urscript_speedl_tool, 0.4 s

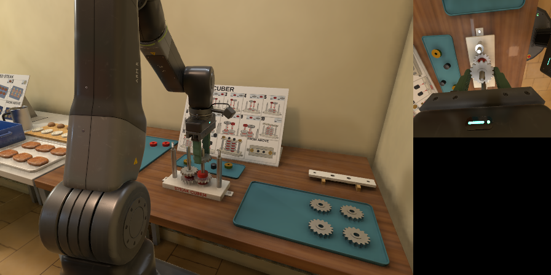R -17 325 674, 0 100 0, -39 0 -92, 52. Base. Camera 443, 0 37 93, 100 1 0

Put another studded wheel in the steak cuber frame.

speedl(in_tool([0.000, 0.000, 0.097, 0.01, -0.01, 0.00]), a=5)
rq_move(108)
set_base([0.000, 0.000, 0.000])
